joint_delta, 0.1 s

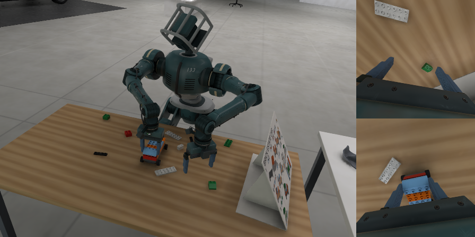R joints 95 -9 -103 44 104 -84 40, 549 67 76, -1 1 -100, 21 -98 -1, 63. L joints 106 41 -116 71 -73 80 -106, 565 306 95, 0 -1 -100, -75 66 -1, 110. Torso joints 231. Base. Camera 1407 548 828, -80 -33 -50, -42 90 7

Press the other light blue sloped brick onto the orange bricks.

R499501500503499502502490
